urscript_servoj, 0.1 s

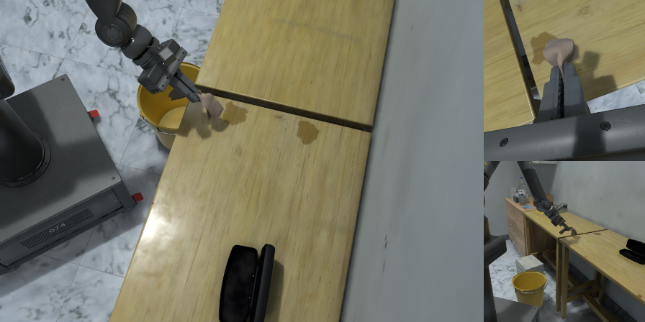R joints 1 42 -35 132 3 -29 -148, 481 -344 776, 41 -58 -70, -82 -58 0, 3. Camera 271 -885 1700, 22 34 -91, 86 -50 2
servoj([0.0226, 0.7398, -0.6034, 2.3025, 0.0524, -0.4987, -2.5910])
rq_move(247)

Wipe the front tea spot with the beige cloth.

rq_move(255)
